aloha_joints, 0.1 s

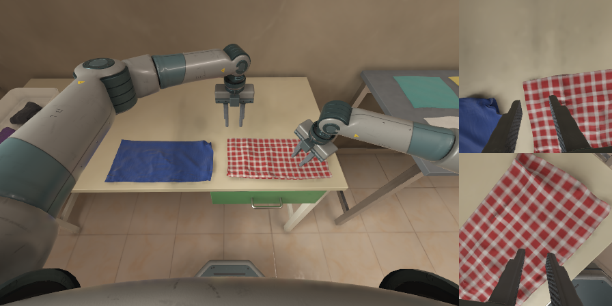R joints 59 52 -79 118 -120 80 -59, 540 -261 873, 16 4 -99, -82 -55 -16, 33. L joints 80 8 -92 70 -98 83 -117, 678 -18 921, 0 0 -100, 0 -100 0, 43. Torso joints 787. Base. Head 0 55. Camera 129 -2 1501, 57 0 -82, 0 -100 0
[1.399, 0.138, -1.614, 1.222, -1.708, 1.447, -2.047, 0.33, 1.038, 0.916, -1.374, 2.054, -2.091, 1.403, -1.023, 0.25, 0.787, 0.000, 0.000, 0.000, 0.001, 0.959]

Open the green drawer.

[1.407, 0.140, -1.610, 1.226, -1.702, 1.456, -2.045, 0.33, 0.980, 0.897, -1.360, 2.153, -2.188, 1.450, -0.728, 0.25, 0.787, 0.000, 0.000, 0.000, 0.004, 0.958]
